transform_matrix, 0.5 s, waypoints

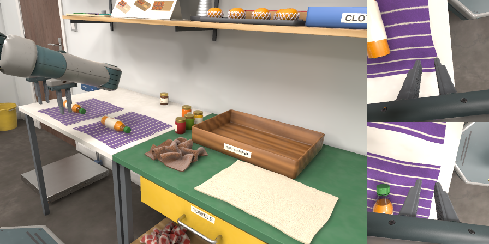R 461 108 61, 0 0 -100, -100 2 0, 28. L 465 346 61, 0 0 -100, -100 3 0, 28. Base. Camera -195 -1180 529, 72 59 -36, 64 -77 3
right matrix: -0.021 -1.000 0.004 0.461 -1.000 0.021 0.000 0.108 0.000 -0.004 -1.000 0.061; gripper: 0.028
left matrix: -0.027 -1.000 0.000 0.465 -1.000 0.027 0.001 0.346 -0.001 0.000 -1.000 0.061; gripper: 0.028
base: 0.000 0.000 0.000

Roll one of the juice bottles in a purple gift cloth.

right matrix: -0.020 -1.000 0.004 0.462 -1.000 0.020 0.004 0.109 -0.004 -0.004 -1.000 0.013
left matrix: -0.028 -1.000 0.001 0.467 -1.000 0.028 0.001 0.344 -0.001 -0.001 -1.000 0.013
